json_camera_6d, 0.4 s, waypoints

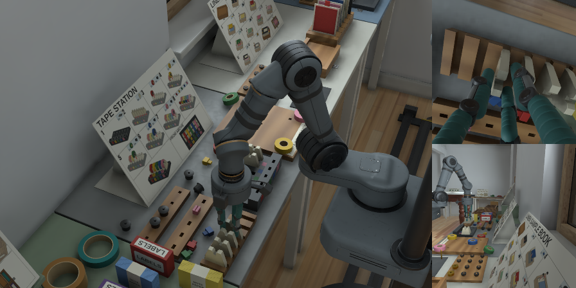R 41 221 1506, 2 74 67, 55 55 -63, 28. Base. Camera 1232, -1 -74 -67
{"arm": {"position": [0.041, 0.221, 1.506], "rotation": [0.835, -0.377, 0.401, 0.550, 0.551, -0.628], "gripper": 0.028}, "base": [0.000, 0.000, 0.000]}

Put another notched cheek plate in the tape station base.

{"arm": {"position": [0.041, 0.221, 1.506], "rotation": [0.827, -0.381, 0.412, 0.561, 0.552, -0.617], "gripper": 0.022}, "base": [0.000, 0.000, 0.000]}
